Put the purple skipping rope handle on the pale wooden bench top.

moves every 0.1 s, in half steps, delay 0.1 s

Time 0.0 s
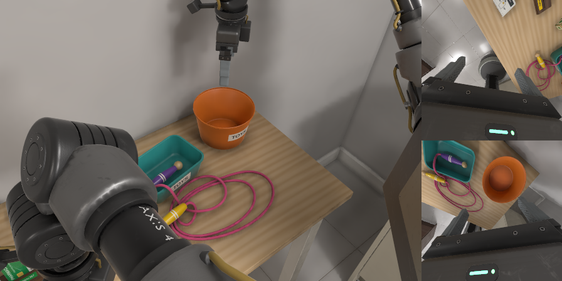C546 R513635440500600500514500599110e574548450 L463638302500600500514500599110e510566262

hold
R500504500 L500504500
R500514500e500516500 L500514500e500516500
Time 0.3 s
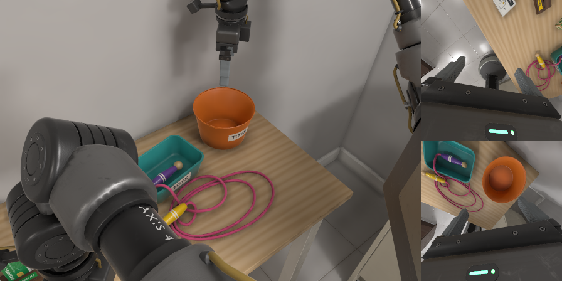C546 R513636440500600500514500599110e574548450 L463638302500600500514500599110e510566262

R500530500e500532500 L500530500e500532500
R500546500e500544500 L500544500e500544500
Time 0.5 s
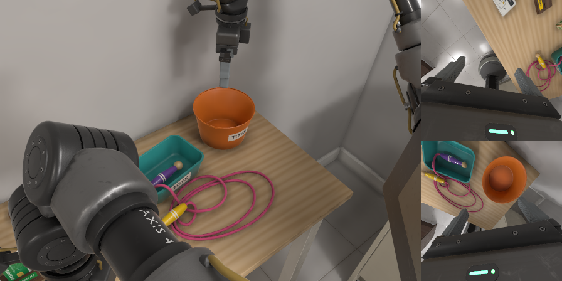C546 R514638440500600500514500599110e574551451 L463641302500600500514500599110e510569262

R500556500e498550504 L500556500e497550497
R500556500e498550504 L500556500e496550495
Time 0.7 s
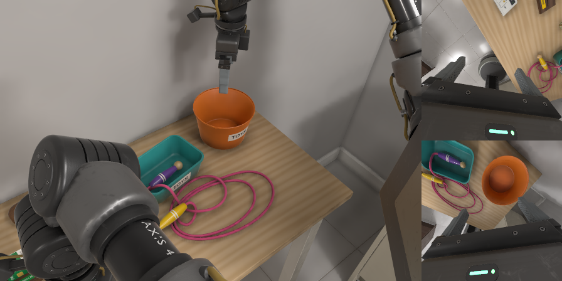C546 R513644440500600500514500599110e574556451 L463646302500600500514500599110e509574262

R500548500e500546503 L502550499e497548497
R502542499e502542499 L500542500e500544500
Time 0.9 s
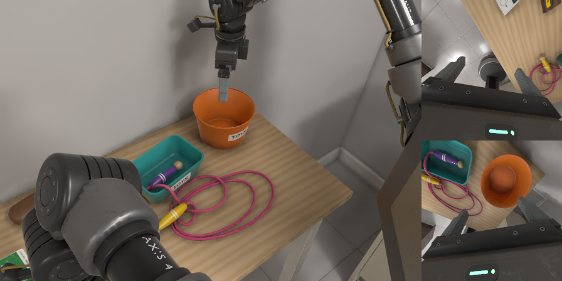C546 R513649440500600500514500599110e574561451 L463652302500600500514500599110e509579262

R502540499e502542499 L502542499e501542502
R500542500e500544500 L502542499e501544502
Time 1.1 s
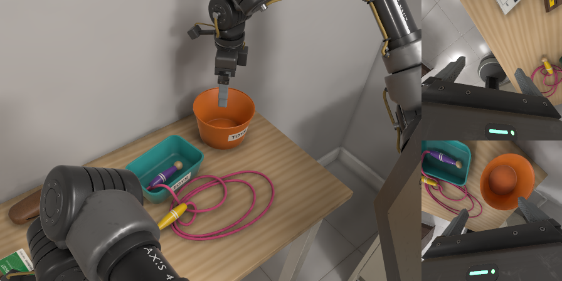C546 R514653440500600500514500599110e574565451 L463656302500600500514500599110e509584262

R500544500e500546500 L500544500e500544500
R500544500e500544500 L500544500e500544500
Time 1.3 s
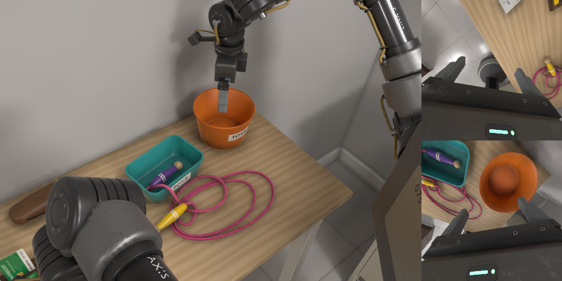C546 R513658440500600500514500599110e574570451 L463660302500600500514500599110e509588262

R500544500e500544500 L500544500e500544500
R500536500e503540497 L500536500e501540502
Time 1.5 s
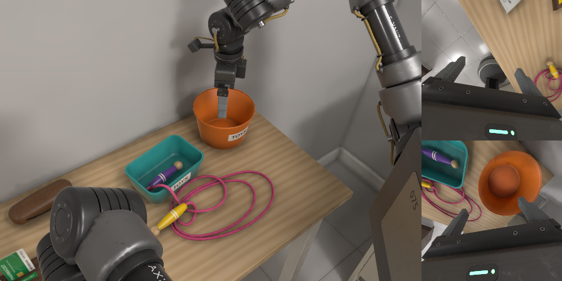C546 R513662440500600500514500599110e574574451 L463665302500600500514500599110e509593262

R500522500e505532496 L500524500e504530505
hold
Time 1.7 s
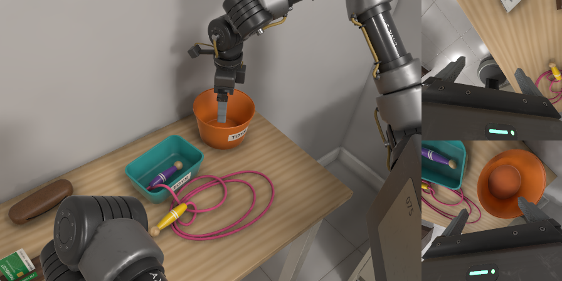C546 R513665440500600500514500599110e574578451 L463668302500600500514500599110e510596262

R502500499
hold
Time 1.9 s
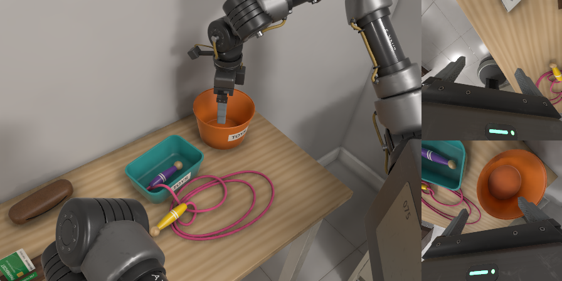C546 R513665440500600500514500599110e574578450 L463668302500600500514500599110e510596262

hold
R500502500
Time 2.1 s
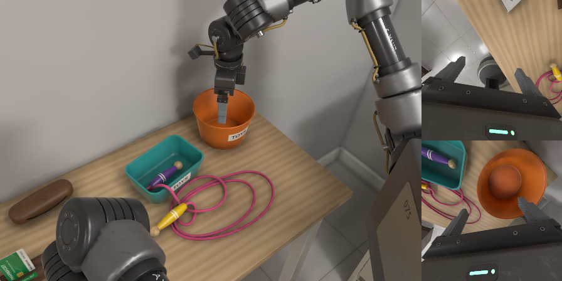C546 R514665440500600500514500599110e574578450 L463668302500600500514500599110e510596263

R500502500500500500460 L500500500
R491502492500492503460
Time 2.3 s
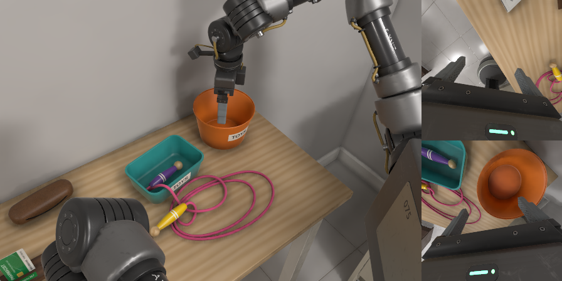C546 R513665440500600500514500599110e574578451 L463668302500600500514500599110e510596262

R476502481498484507460e488516508
R460502468496474511460e479530515
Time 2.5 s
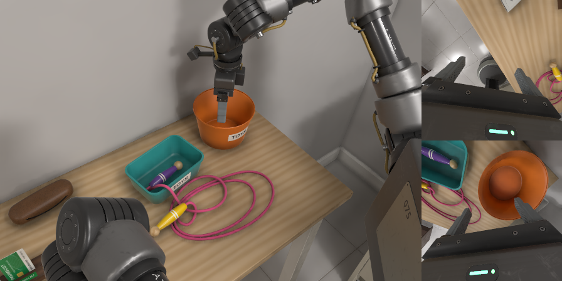C546 R511665438498600500509501600082e573579451 L463668302500600500514500599110e510596262

R449504462495466512468e475530514
R441506455494462515500e469522500
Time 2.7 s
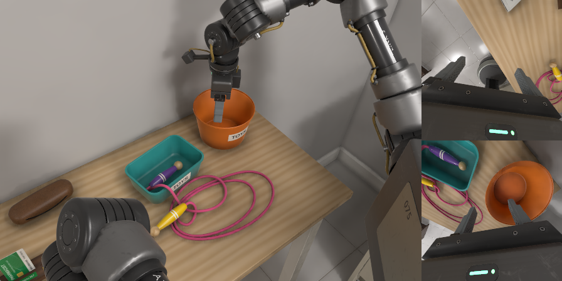C546 R507666435494600497498503600060e570582452 L463668302500600500514500599110e510596262

R436508449494462515500e462526498
R433510446494462515500e459528495
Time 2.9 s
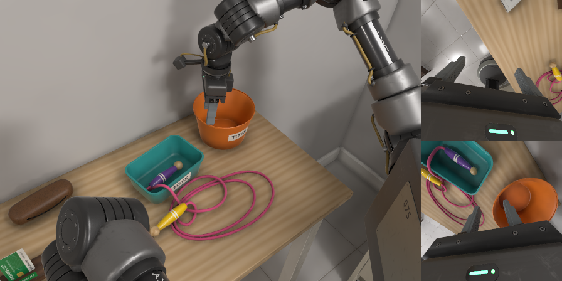C546 R500667430490599494484504599050e567585452 L463668302500600500514500599110e510596262

R432514445494462515500
R433518446493462516500
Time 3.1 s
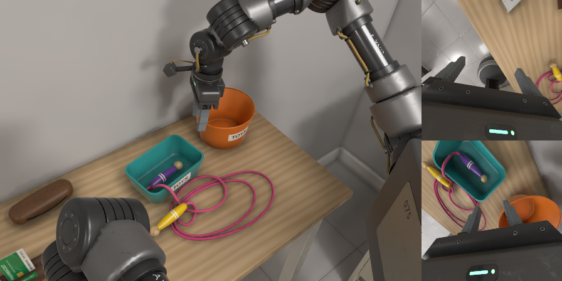C546 R493668424486599491471505596050e562587450 L463668302500600500514500599110e510596262

R435522448493462516500
R439524452494462518500
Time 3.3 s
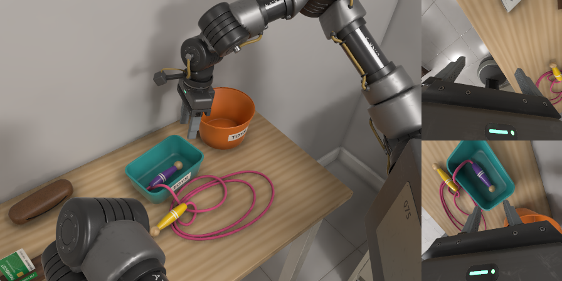C546 R487670419482597486458505591050e558589449 L463668302500600500514500599110e510596262

R443528454496462517500
R450528456494460515500
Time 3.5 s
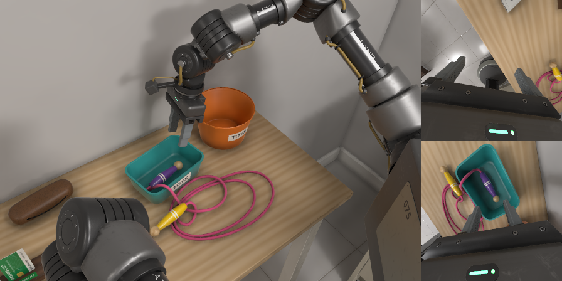C546 R481673414479596482446504584050e555591447 L463668302500600500514500599110e510596262

R456528461494462515500
R464524470494466515500
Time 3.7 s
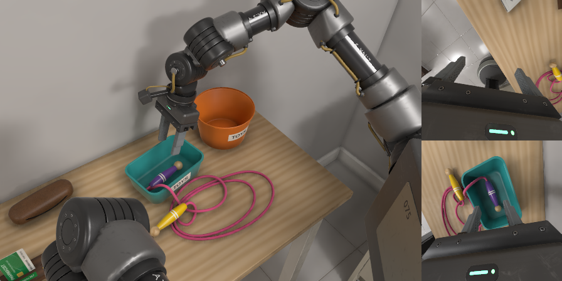C546 R476676410477595477435503576050e551594446 L463668302500600500514500599110e510596262

R472520476495474512500
R486514486496484508500
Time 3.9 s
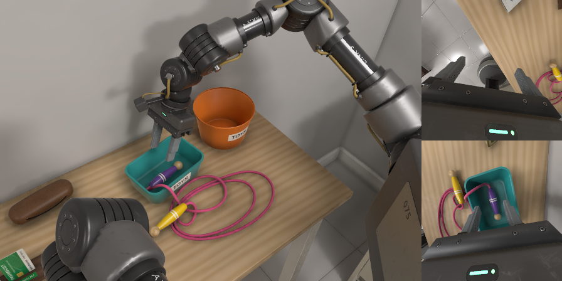C546 R473678407476593473428501569050e550596446 L463668302500600500514500599110e510596262

R494506492498492504500
hold
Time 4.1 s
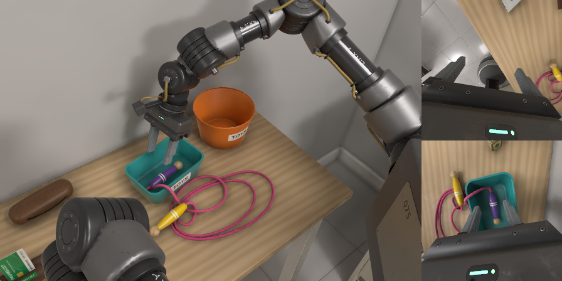C546 R473679407475593472425500567050e549597446 L463668302500600500514500599110e510596262

hold
hold
R501518502500502500500
